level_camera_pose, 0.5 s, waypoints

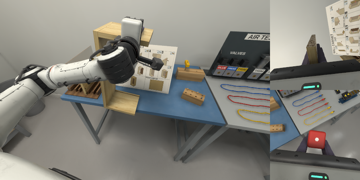R 533 226 165, 38 86 32, 65 0 -76, 42. L 19 112 448, 22 0 98, -11 99 2, 16. Base. Camera 502, 0 68 74, 100 0 0
R633557291538586532565500424042 L505528362522500598489599502016 B500500500

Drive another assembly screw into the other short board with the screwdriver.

R633556291538586533565500424032 L461524371520499598544590492000
